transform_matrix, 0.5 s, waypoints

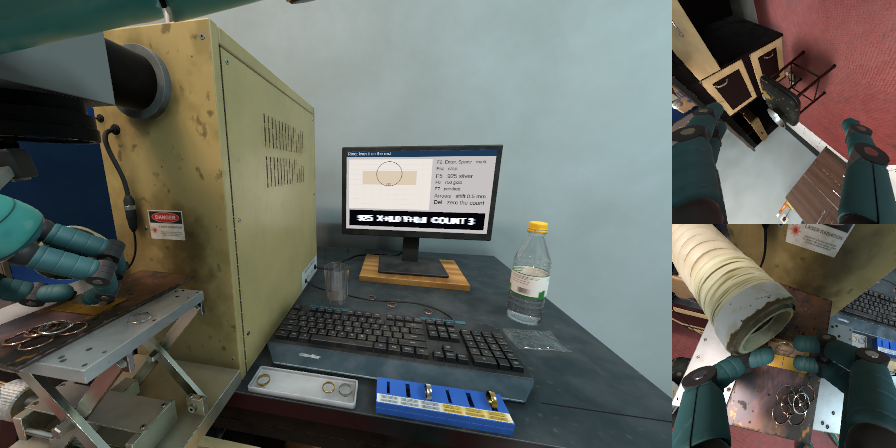R 541 9 944, 45 -46 -76, -53 -83 19, 18, tips 0 -18 130, 12 17 130, -12 17 130. L 94 322 613, 82 -8 -57, -41 60 -68, 126, tips 0 75 145, 12 -74 147, -12 -74 147. Base. Head -36 12. Camera 183 -55 1072, 79 -58 -21, -59 -81 0
right matrix: 0.720 -0.527 0.452 0.541 -0.318 -0.829 -0.460 0.009 0.617 0.187 -0.764 0.944; gripper: 0.018; thumb: 0.000 -0.018 0.130; index: 0.012 0.017 0.130; middle: -0.012 0.017 0.130
left matrix: -0.396 -0.415 0.819 0.094 -0.793 0.604 -0.077 0.322 -0.463 -0.680 -0.568 0.613; gripper: 0.126; thumb: 0.000 0.075 0.145; index: 0.012 -0.074 0.147; middle: -0.012 -0.074 0.147
base: 0.000 0.000 0.000
head: -0.629 0.208

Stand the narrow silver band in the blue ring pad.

right matrix: 0.719 -0.528 0.452 0.548 -0.318 -0.829 -0.460 0.003 0.618 0.187 -0.764 0.943; gripper: 0.017; thumb: 0.000 -0.018 0.129
